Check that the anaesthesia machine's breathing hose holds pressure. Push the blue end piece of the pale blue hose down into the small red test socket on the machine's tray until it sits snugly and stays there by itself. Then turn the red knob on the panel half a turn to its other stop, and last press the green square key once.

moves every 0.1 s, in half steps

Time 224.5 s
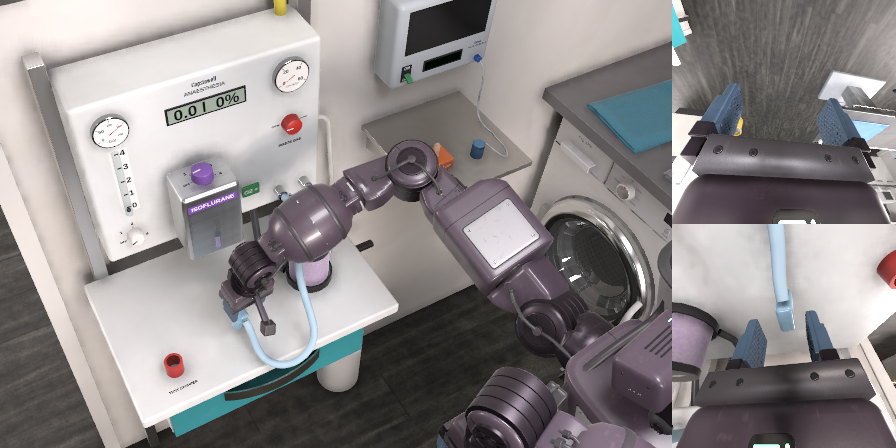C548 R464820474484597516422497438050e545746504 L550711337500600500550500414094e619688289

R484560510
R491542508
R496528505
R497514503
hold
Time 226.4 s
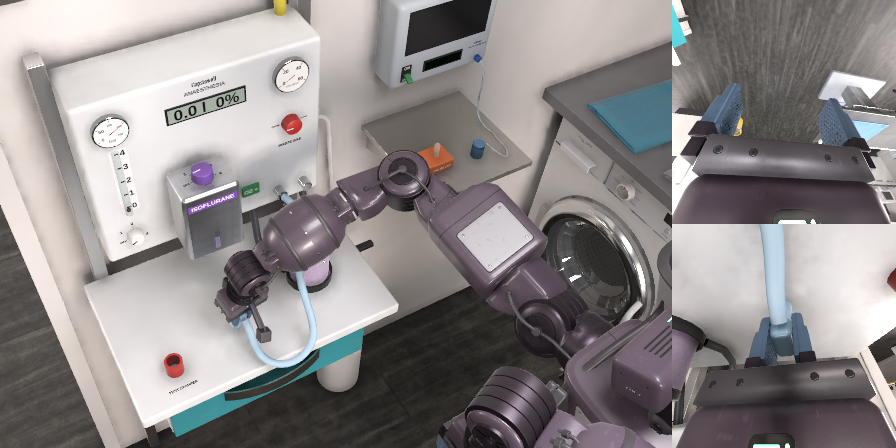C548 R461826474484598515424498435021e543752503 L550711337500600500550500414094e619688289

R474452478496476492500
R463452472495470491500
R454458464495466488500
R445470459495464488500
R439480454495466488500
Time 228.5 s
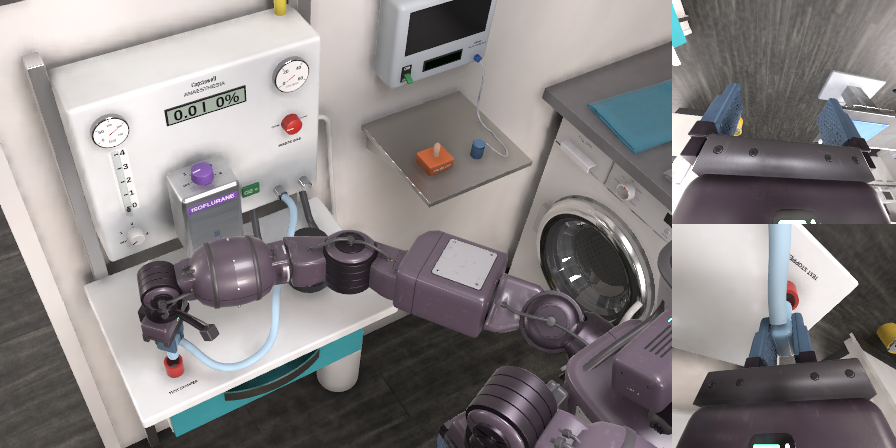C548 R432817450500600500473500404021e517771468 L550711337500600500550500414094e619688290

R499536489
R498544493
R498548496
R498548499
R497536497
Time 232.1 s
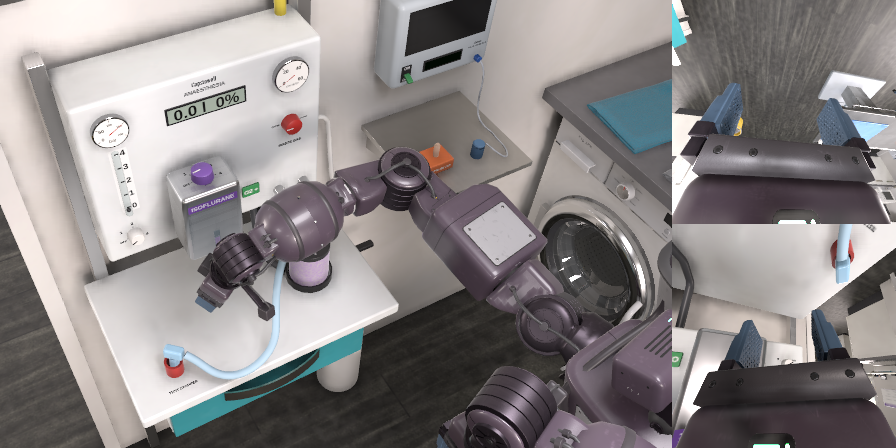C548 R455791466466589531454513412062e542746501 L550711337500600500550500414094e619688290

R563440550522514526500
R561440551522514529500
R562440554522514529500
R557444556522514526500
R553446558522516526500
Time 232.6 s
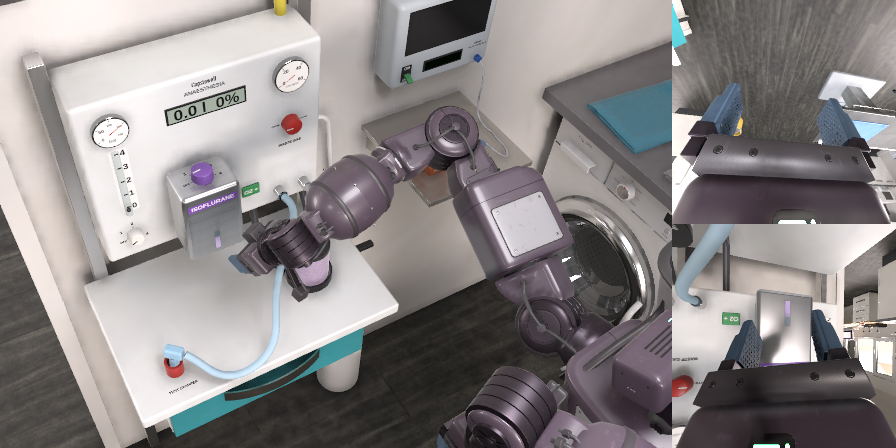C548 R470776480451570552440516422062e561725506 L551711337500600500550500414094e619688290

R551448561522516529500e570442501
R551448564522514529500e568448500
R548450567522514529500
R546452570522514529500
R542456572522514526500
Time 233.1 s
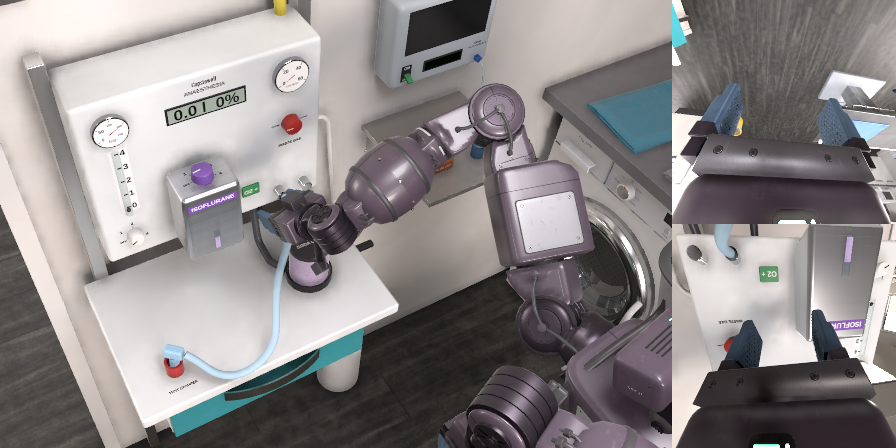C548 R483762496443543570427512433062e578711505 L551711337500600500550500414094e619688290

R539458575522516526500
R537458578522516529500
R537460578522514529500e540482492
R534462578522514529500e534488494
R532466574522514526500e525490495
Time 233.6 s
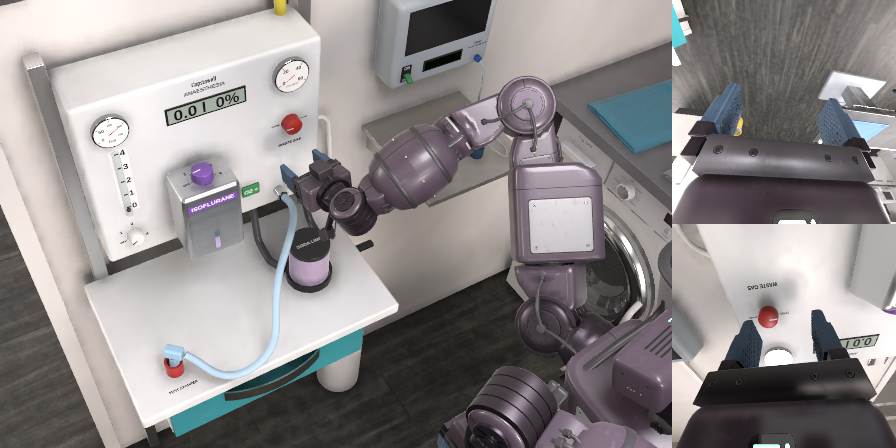C548 R493752515445514583417505444062e590705503 L551711337500600500550500414094e619688289

R524472559516510521500
R519482540511508515500
R510490522
R502498507503502503500
R499500502
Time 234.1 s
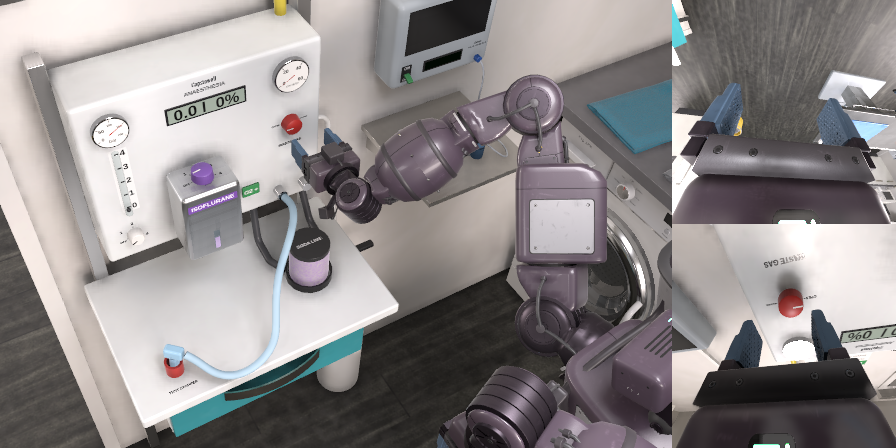C548 R496747525450500586414500450062e592703502 L550711337500600500550500414094e619688290

hold
hold
hold
hold
hold
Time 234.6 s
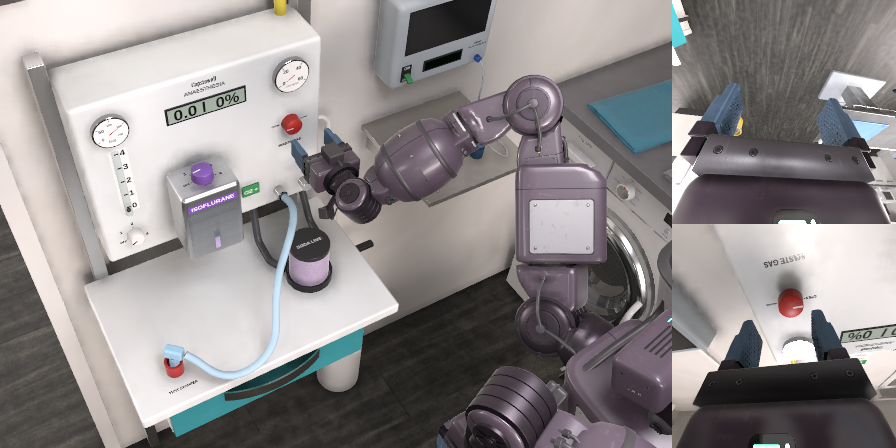C548 R496747525450500586414500450062e592703502 L550711337500600500550500414094e619688290

R492500506500500500496
R483498517
R470498532
R461496543
R463498544
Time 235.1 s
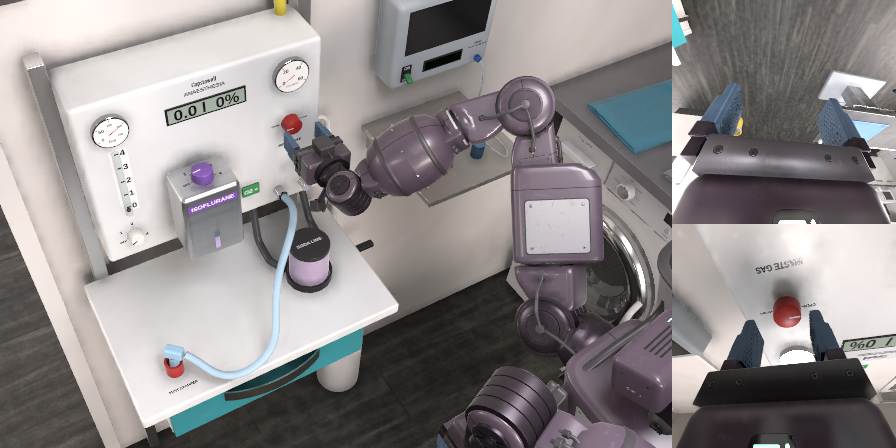C548 R491747531450500586414500450058e589704502 L550711337500600500550500414094e619688289

R472500539
R484498528e491510508
R490498518
hold
hold
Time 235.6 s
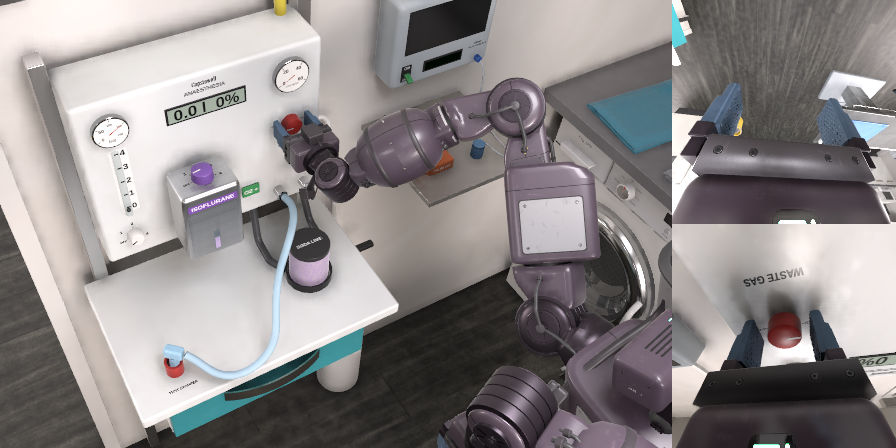C548 R487747537450500586414500450058e586706504 L551711337500600500550500414094e619688290

R498500499
R500500500500500500460
R500500500500500500460
R500500500500500500460
hold
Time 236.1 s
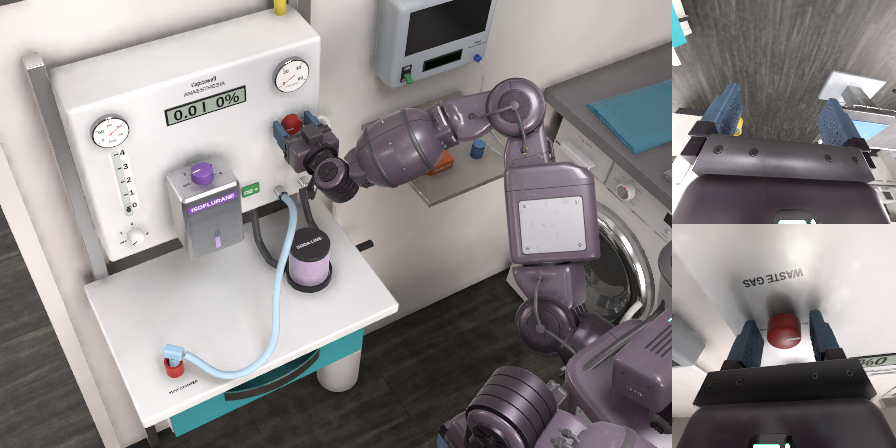C548 R487747537450500586414500450056e586706504 L550711337500600500550500414094e619688290

R500500500500500500460
R500500500500500500460
R500500500
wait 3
R500500500486500522500
R500500500473500548500
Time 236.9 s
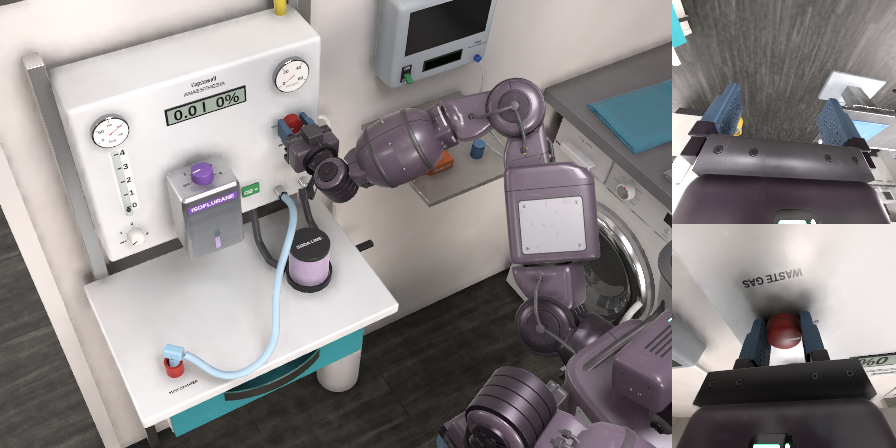C548 R487747537450500586414494450038e587707504 L550711337500600500550500414094e619688290

R500500500458500572500e512532529
R500500500448500587500
R500500500444502594500
R500500500443502596500e511542530
R500500500441502595500
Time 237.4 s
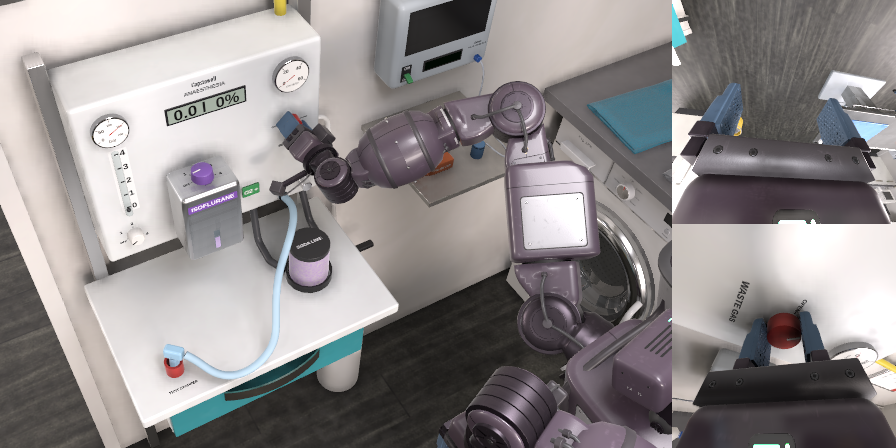C548 R487747537449499586448420469038e590716512 L550711337500600500550500414094e619688290

R500500500442502595500e511544527
R500500500441502595500
R500500500441500595500e506544524
R500500500441500595500
R500500500442500595500
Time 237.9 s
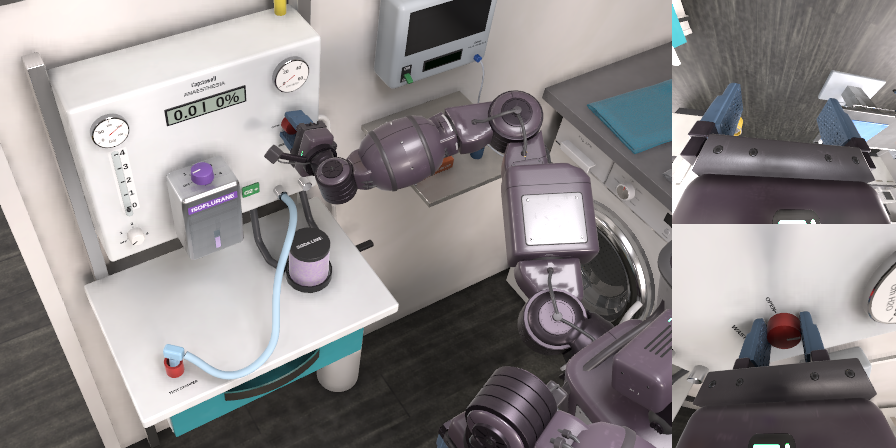C548 R487747537450499586529406515038e592727518 L550711337500600500550500414094e619688290

R498500499440500593500
R498502499440500593500e504522508
R498502499441500595500e503508503
R498502499443498593500e503500500
R498502499449498580500e503498500
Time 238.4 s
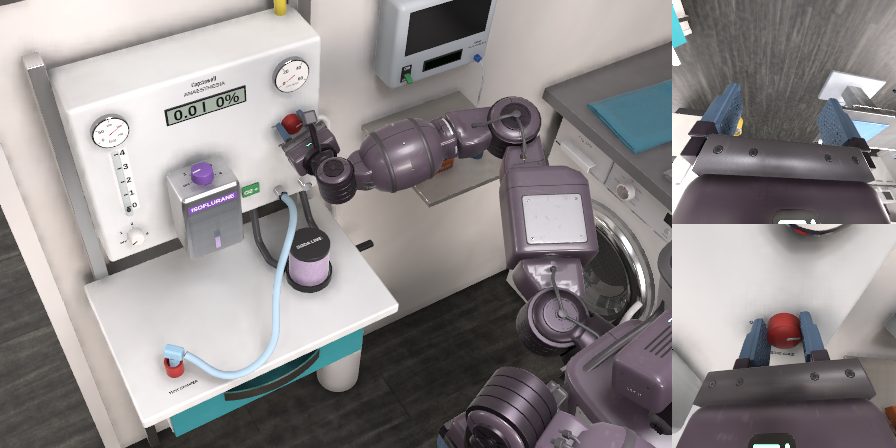C548 R487747537450499587584474548038e592731520 L550711337500600500550500414094e619688289

R498502499460498563500
R498502499476498535500e503500500
R498502499488498514500
hold
R498500499
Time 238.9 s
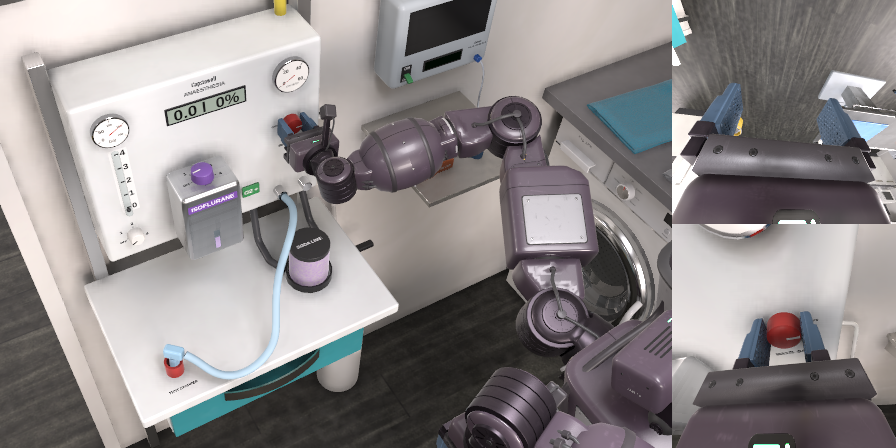C548 R487747537450500587587505550039e592731519 L550711337500600500550500414094e619688289

R498500499495498506515
hold
hold
hold
hold
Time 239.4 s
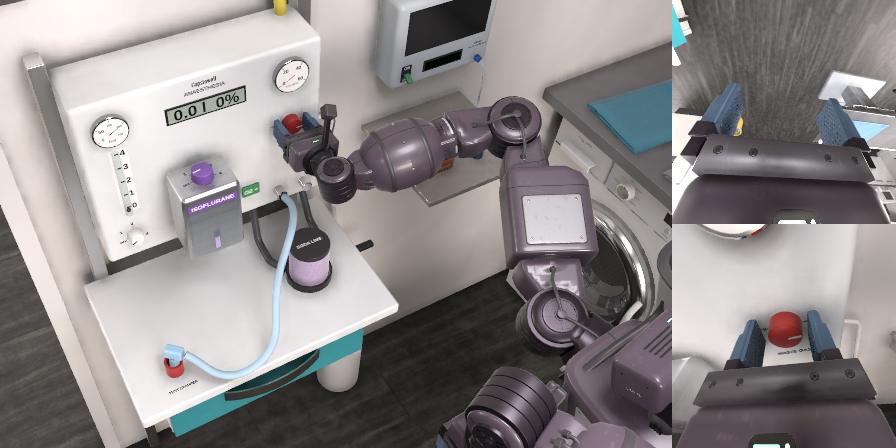C548 R487747537450500586586508550054e592731519 L550711337500600500550500414094e619688289

hold
R501500498
R509500486
R514502470500500500460
R518514447494496495460
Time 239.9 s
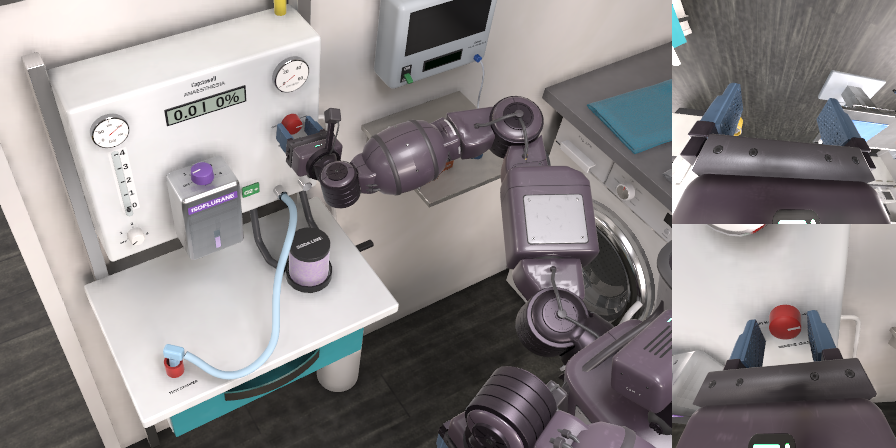C548 R489747533449501586586508551054e593731519 L550711337500600500550500414094e619688289

R513532435489490488460
R494552442484484481500
R471566460481480476500
R459574471478478474462e476510501
R458574472475478474500e475512502
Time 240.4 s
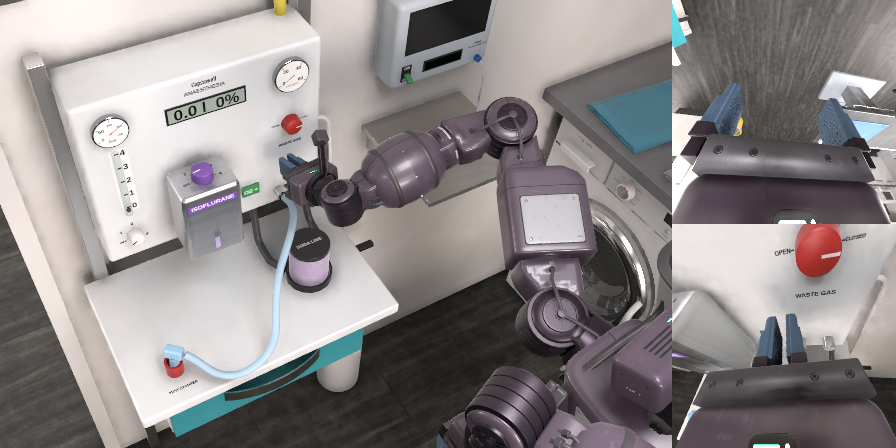C548 R484762521439524575578502562002e590731519 L550711337500600500550500414094e619688289

R459572474475478474500e474510499
R461570472478478474500
R458574475478478474500
R454574483478478476500
R457564514483486483500
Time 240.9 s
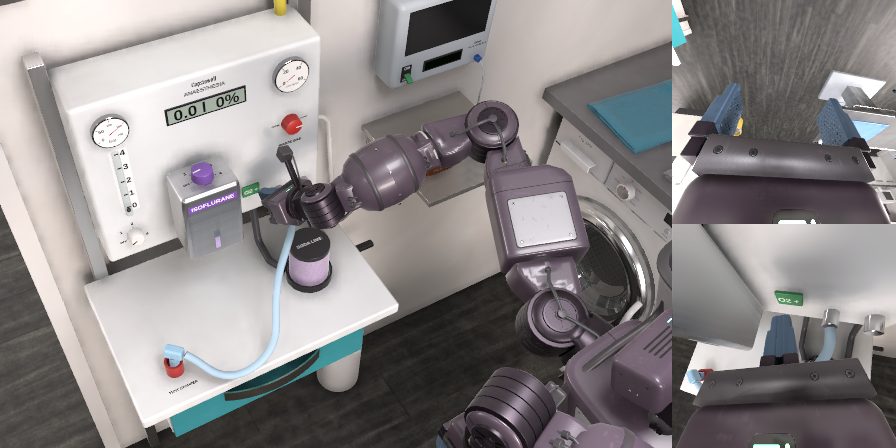C548 R473781516435552556565500576000e582733518 L550711337500600500550500414094e619688289

R461550537492492491500
R467528545
R475510539498498499500
R485500527
R490500521
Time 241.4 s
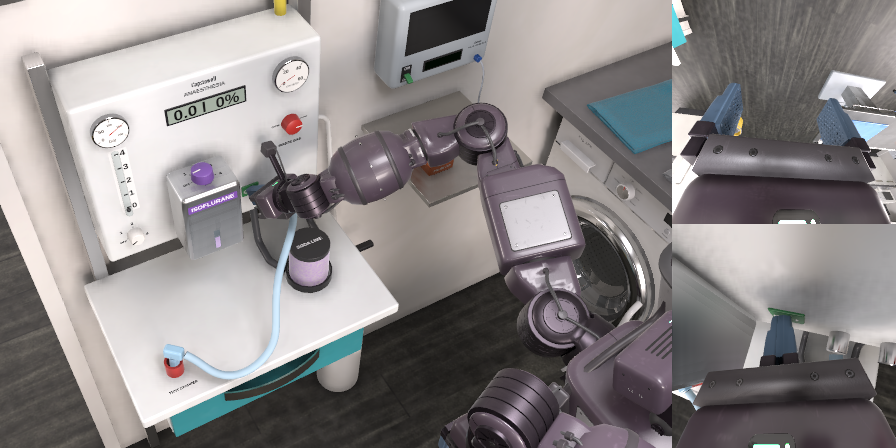C548 R467786523435555553563500577000e577733517 L551711337500600500550500414094e619688289

R489500519
hold
hold
hold
hold
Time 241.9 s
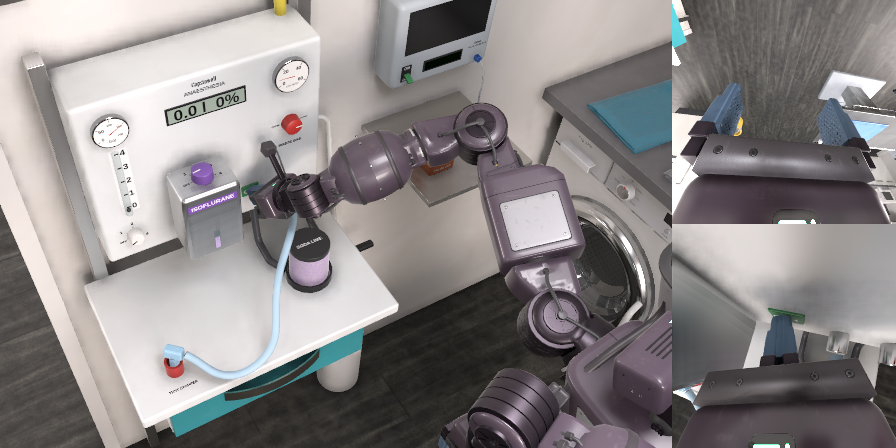C548 R467786524435555552563500578000e577733517 L551711337500600500550500414094e619688290

hold
hold
hold
hold
hold
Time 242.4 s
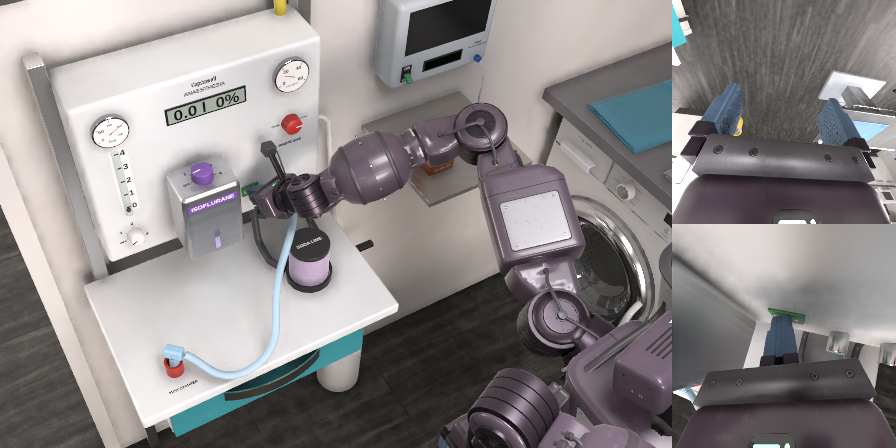C548 R467786524435555552563500577000e577733517 L551711337500600500550500414094e619688290

hold
hold
hold
R489500519
hold
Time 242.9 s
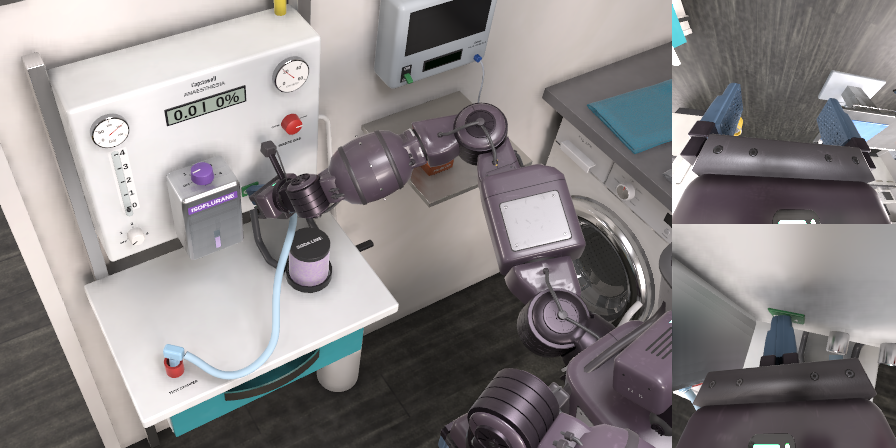C548 R467786524435555552563500578000e577733517 L551711337500600500550500414094e619688290

hold
hold
hold
hold
hold
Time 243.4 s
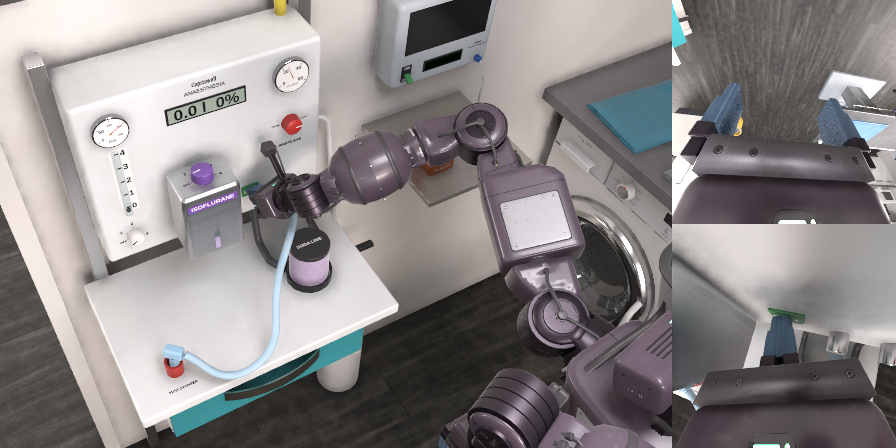C548 R467786524435555553563500577000e577733517 L551711337500600500550500414094e619688289

hold
hold
R497498510
R503496497e506506505
R519490471
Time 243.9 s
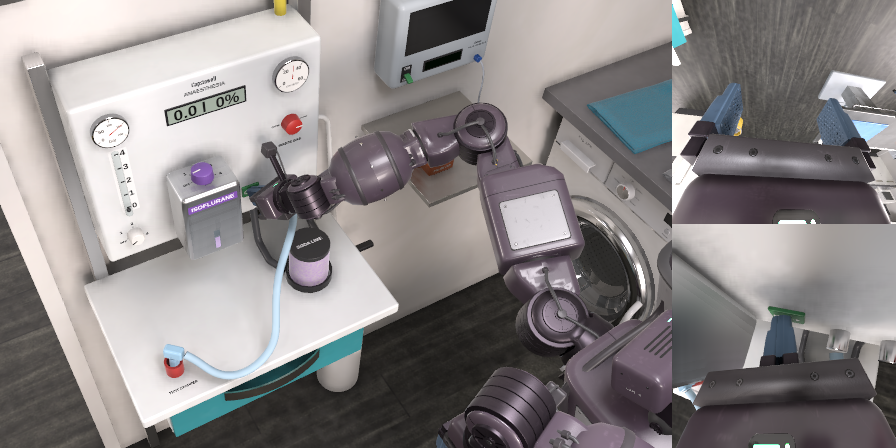C548 R468786522436555553564500577000e577734517 L550711337500600500550500414094e619688290

R535482446502502501540
R549476426502500501540
R553470422500500500540
R556462424500500500540e530500507
R558456428500500500540e529502506
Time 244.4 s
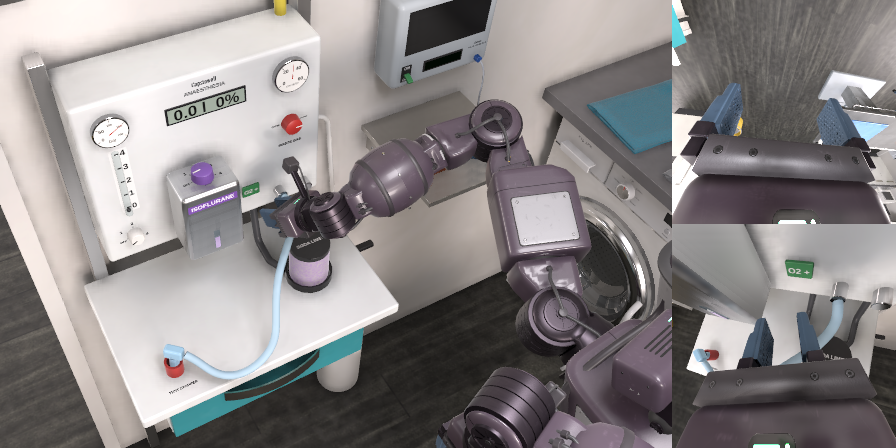C548 R480779504435555553564500577039e584733519 L550711337500600500550500414094e619688290

R557458433500500500540e525502505
R550462437500500500540e516500503
R537472453500500500533e509500502
R524482471e504500501
R512492489
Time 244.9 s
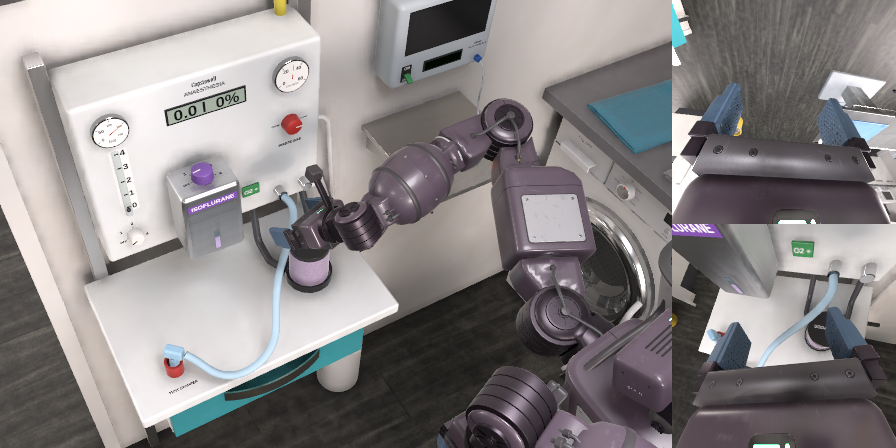C548 R490771493435554553564501577094e588733520 L551711337500600500550500414094e619688290

R504498495
hold
hold
hold
hold
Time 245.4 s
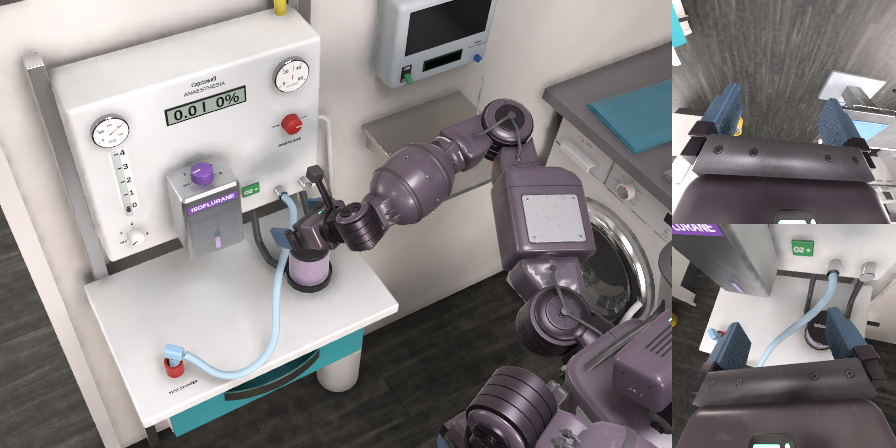C548 R490771492435555553564501577094e588733520 L551711337500600500550500414094e619688290

hold
hold
hold
hold
hold
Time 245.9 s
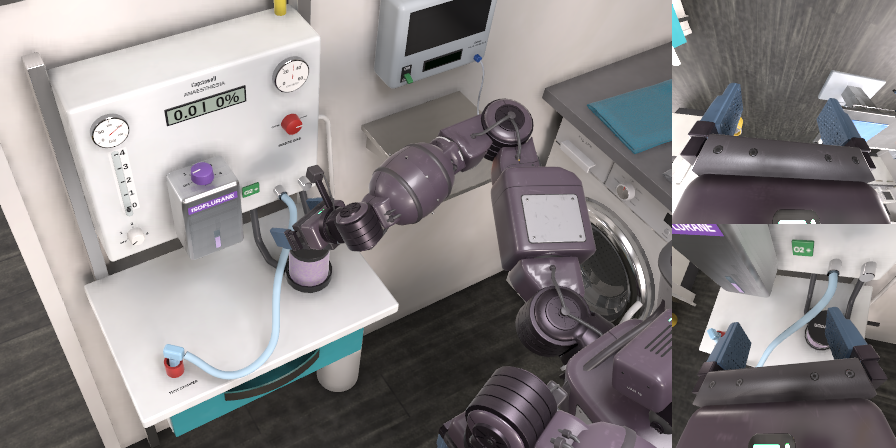C548 R490771492435555553564501577094e588733520 L550711337500600500550500414094e619688290

hold
hold
hold
hold
hold
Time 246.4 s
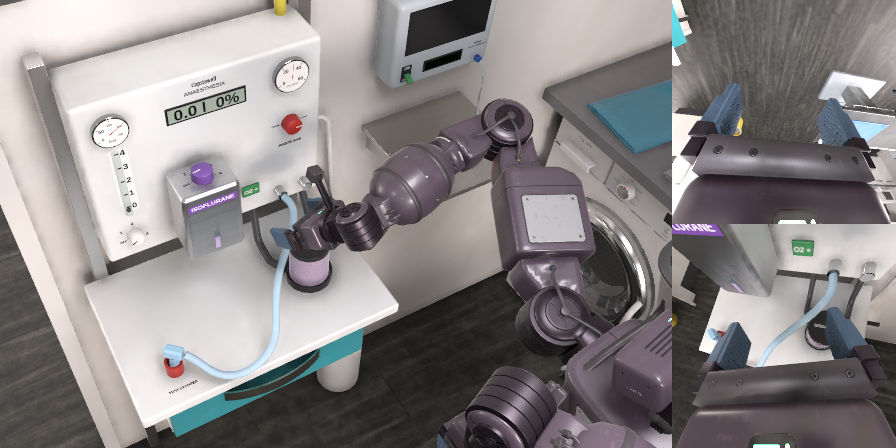C548 R490771492435555553564501577094e588733520 L550711337500600500550500414094e619688290

hold
hold
hold
hold
hold
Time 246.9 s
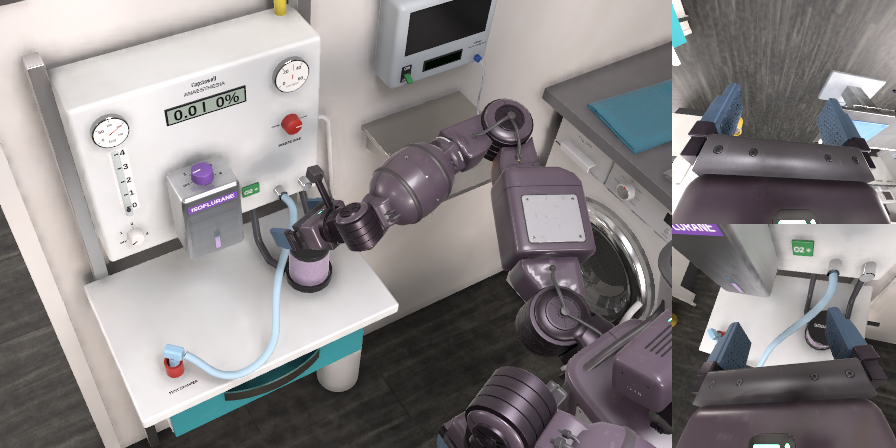C548 R490771492435555553564500577094e588733520 L550711337500600500550500414094e619688290

hold
hold
hold
hold
hold
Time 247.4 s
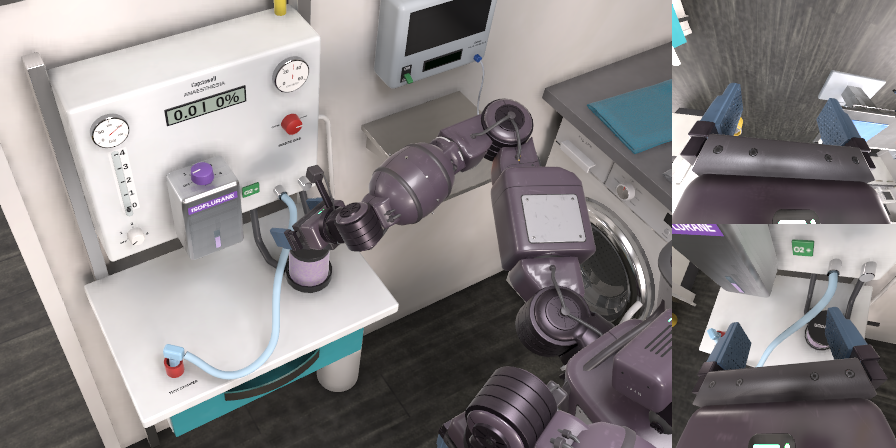C548 R490771492435555553564501577094e588733520 L550711337500600500550500414094e619688290

hold
hold
hold
hold
hold
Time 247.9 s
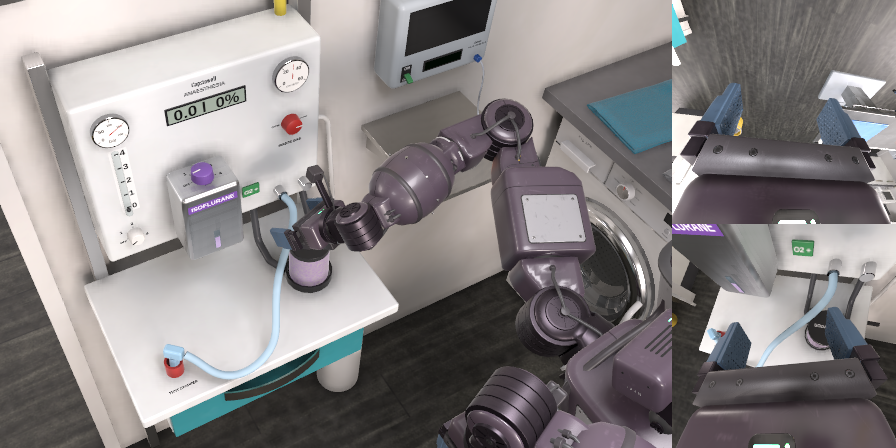C548 R490771492435555553564500577094e588733520 L550711337500600500550500414094e619688290

hold
hold
hold
hold
hold
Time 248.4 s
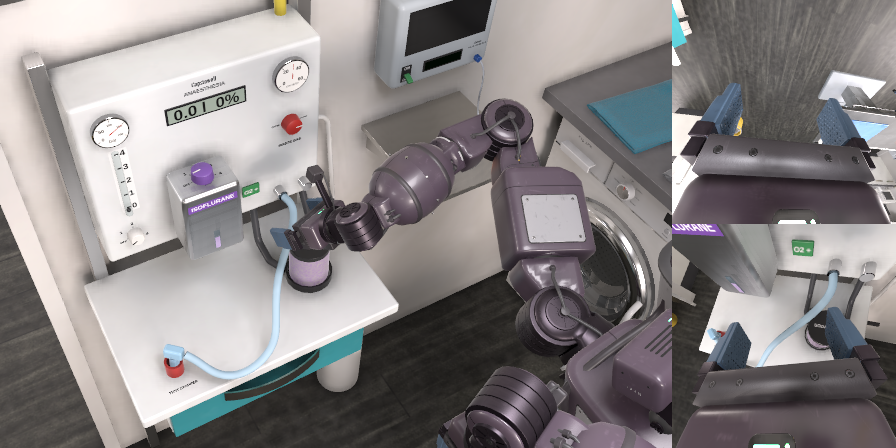C548 R490771492435555553564501577094e588733520 L550711337500600500550500414094e619688290

hold
hold
hold
hold
hold
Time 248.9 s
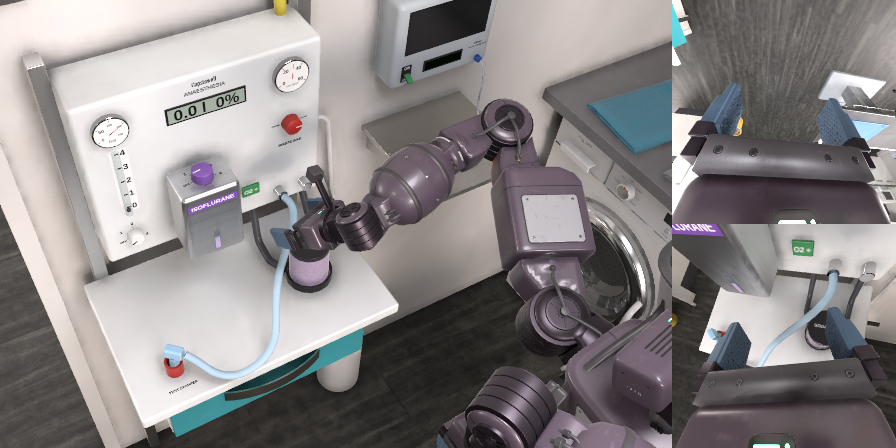C548 R490771492435555553564501577094e588733520 L550711337500600500550500414094e619688290

hold
hold
hold
hold
hold
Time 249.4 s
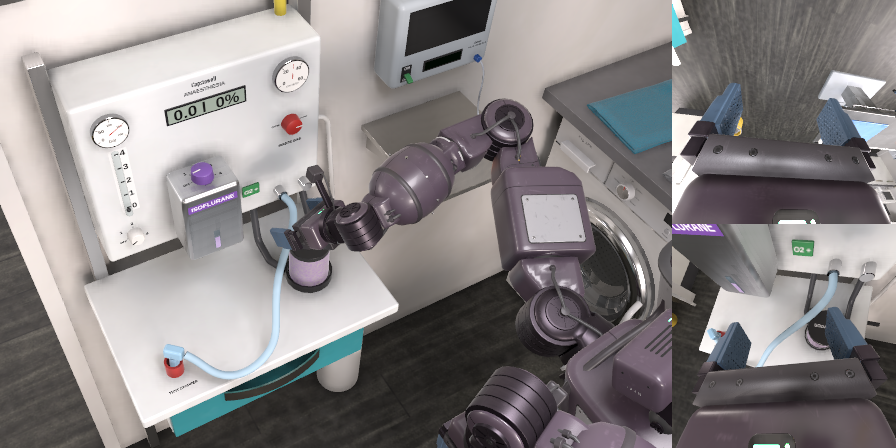C548 R490771492435555553564501577094e588733520 L550711337500600500550500414094e619688290

hold
hold
hold
hold
hold
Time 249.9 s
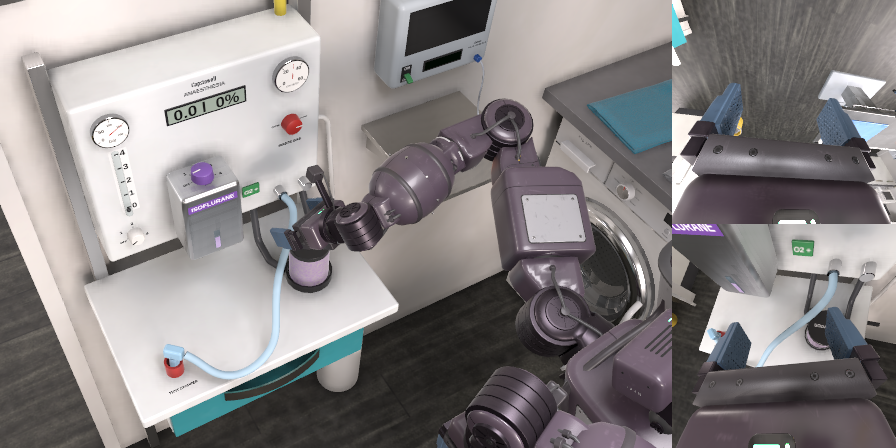C548 R490771492435555553564501577094e588733520 L550711337500600500550500414094e619688290

hold
hold
hold
hold
hold
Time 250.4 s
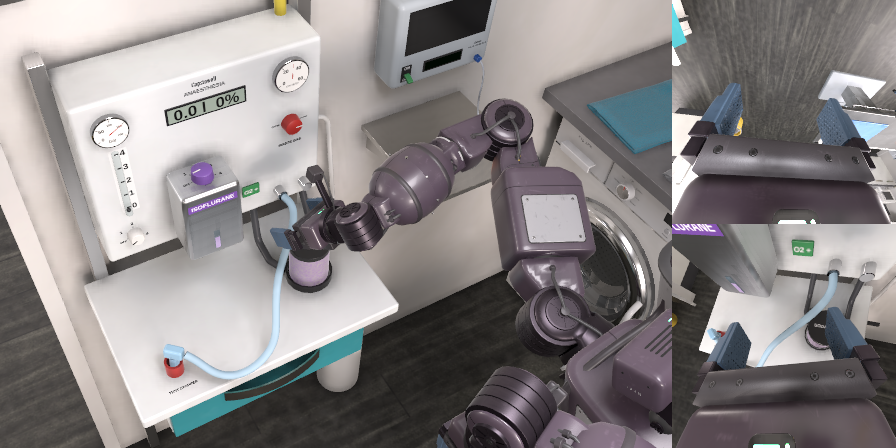C548 R490771492435555553564501577094e588733520 L550711337500600500550500414094e619688290

hold
hold
hold
hold
hold
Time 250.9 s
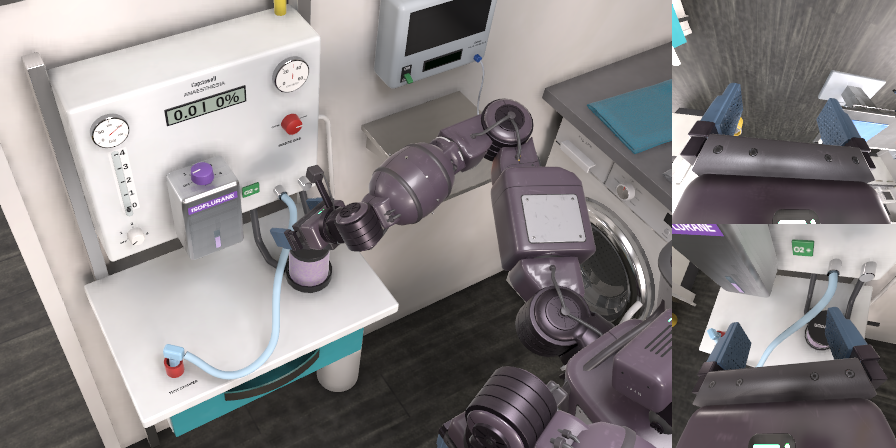C548 R490771492435555553564501577094e588733520 L550711337500600500550500414094e619688290

hold
hold
hold
hold
hold
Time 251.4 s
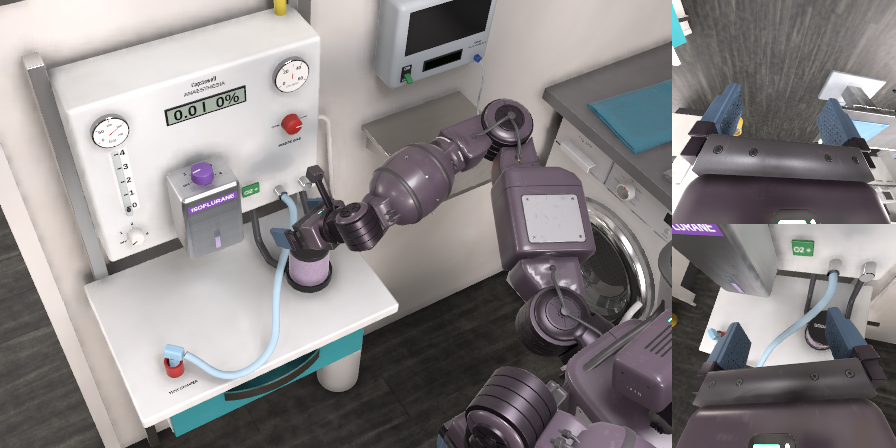C548 R490771492435555553564501577094e588733520 L550711337500600500550500414094e619688290

hold
hold
hold
hold
hold
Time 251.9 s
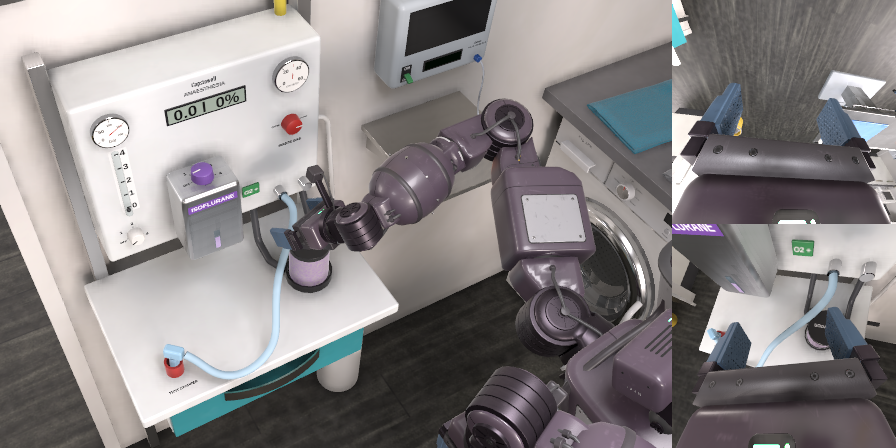C548 R490771492435555553564501577094e588733520 L550711337500600500550500414094e619688290

hold
hold
hold
hold
hold
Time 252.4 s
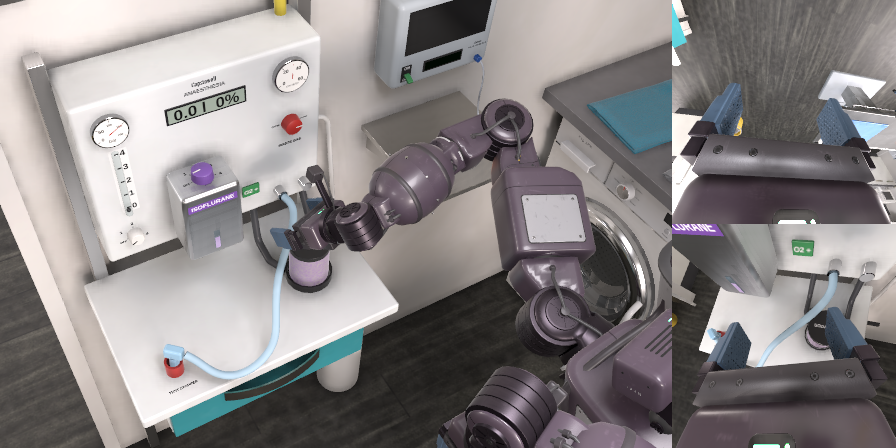C548 R490771492435555553564501577094e588733520 L550711337500600500550500414094e619688290

hold
hold
hold
hold
hold
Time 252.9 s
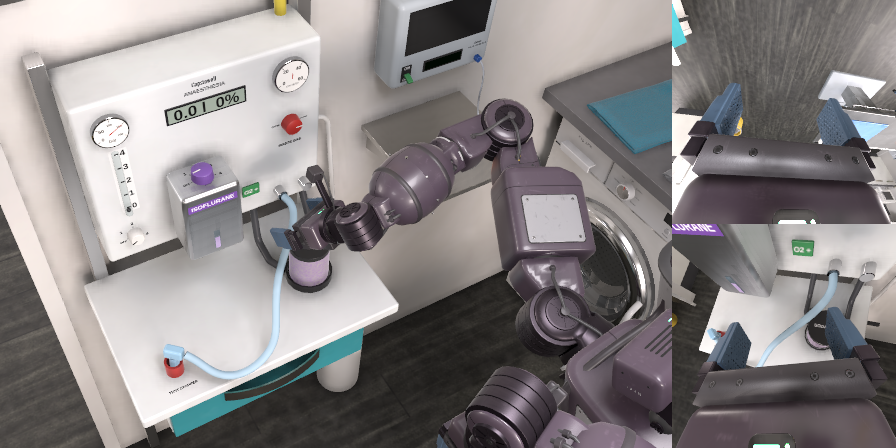C548 R490771492435555553564501577094e588733520 L550711337500600500550500414094e619688290

hold
hold
hold
hold
hold
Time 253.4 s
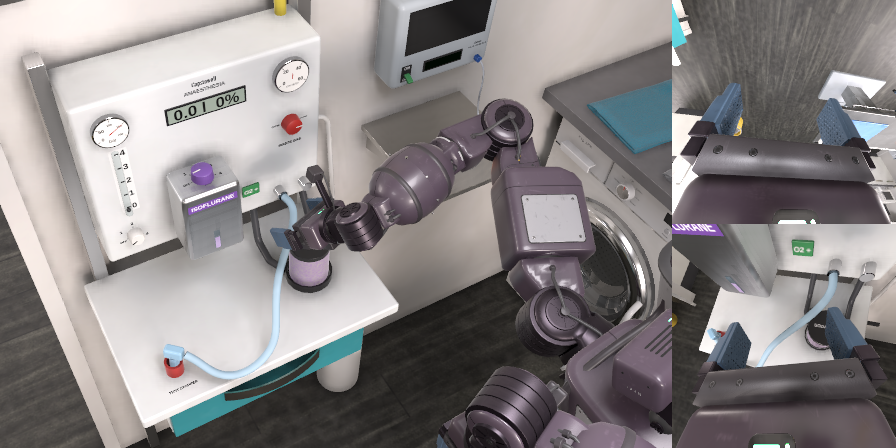C548 R490771492435555553564501577094e588733520 L550711337500600500550500414094e619688290

hold
hold
hold
hold
hold
